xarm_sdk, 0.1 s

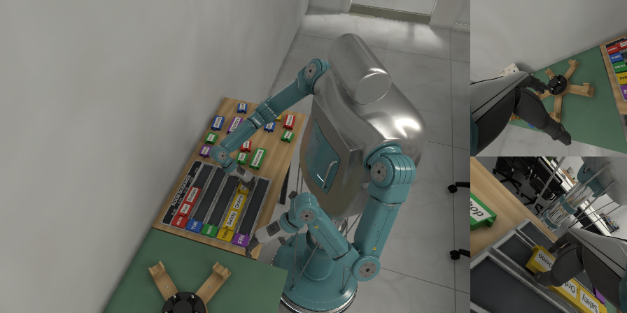R 331 -217 39, 0 1 -100, -80 59 0, 28, tips 16 17 124, 16 77 126, 7 45 62. L 402 237 323, 0 0 -100, -100 0 0, 96, tips 15 12 123, 21 -106 124, 4 -106 125. Base. Camera 655 804 1450, -18 -64 -75, -96 29 -2
right.set_servo_cartesian([331.5, -217.4, 39.0, 180.0, 0.5, -126.4])
right.set_gripper_position(252)
right.move_thumb(15.7, 17.1, 124.4)
right.move_index(15.6, 76.5, 125.7)
right.move_middle(6.5, 44.6, 62.4)
left.set_servo_cartesian([402.0, 236.9, 322.6, 180.0, 0.0, -90.0])
left.set_gripper_position(850)
left.move_thumb(15.2, 12.0, 123.1)
left.move_index(21.2, -105.7, 124.2)
left.move_middle(4.1, -106.2, 125.3)
base.move(0.0, 0.0, 0.0)

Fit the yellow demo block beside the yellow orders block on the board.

right.set_servo_cartesian([331.5, -217.3, 33.6, 180.0, 0.5, -126.4])
right.set_gripper_position(116)
right.move_thumb(17.1, 32.9, 121.4)
right.move_index(17.0, 60.8, 123.2)
right.move_middle(6.5, 44.7, 62.3)
base.move(0.2, -0.1, 0.0)
